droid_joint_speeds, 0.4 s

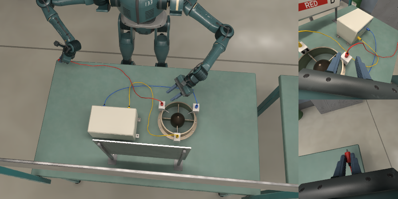R joints 93 81 -114 124 50 -98 -45, 341 -477 93, 3 -62 -79, -100 -3 -2, 14. L joints 68 60 -64 92 -71 54 140, 565 220 202, 39 -68 -62, -87 -50 0, 40. Torso joints 441. Base. Camera 1149 202 1691, -35 -6 -94, -10 99 -3

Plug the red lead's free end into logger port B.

[0.01, 0.00, 0.02, 0.02, 0.01, -0.02, -0.02, 1.00, 0.00, 0.00, 0.00, 0.00, 0.00, 0.00, 0.00, 0.63, 0.000, 0.000, 0.000, 0.000]
